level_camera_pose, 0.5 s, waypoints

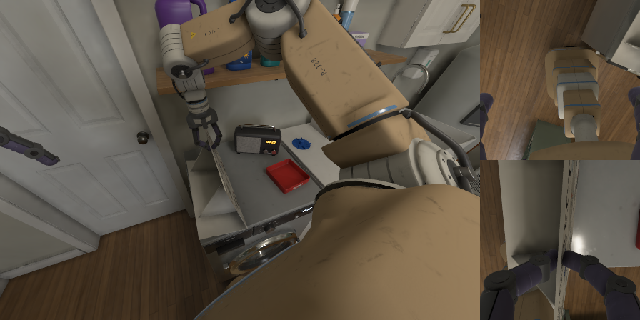R -103 362 439, 10 99 3, 93 -10 35, 0, tips 0 -6 146, 0 8 146. L -338 162 119, 0 100 0, 71 0 71, 126, tips 0 75 146, 0 -74 147. Base. Head -45 44. Camera 648, 0 70 72, 100 0 0
R474591360510599503593490535000t500500500i500500500 L415541280500600500571500571126t500500500i500500500 B500500500 E500500

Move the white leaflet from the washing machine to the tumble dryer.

R460596355507600503593493535000t500507497i500485493 L416541280
